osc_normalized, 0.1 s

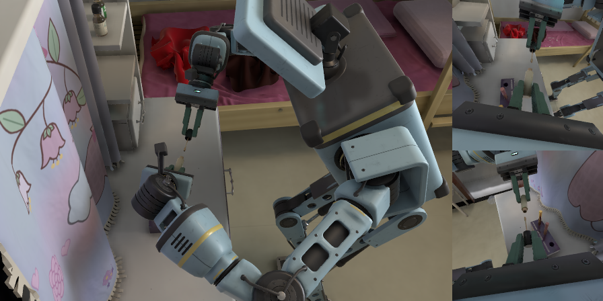R 454 -44 975, 29 76 -58, 95 -29 10, 17. L 498 84 968, -22 -79 -56, -94 33 -9, 17. Base. Camera 483 800 1805, -10 -67 -73, -99 13 2

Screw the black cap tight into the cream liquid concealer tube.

[0.005, 0.018, -0.003, 0.000, 0.000, -0.014, 1.00, 0.000, 0.000, 0.000, 0.000, 0.000, 0.000, 1.00, 0.000, 0.000, 0.000]
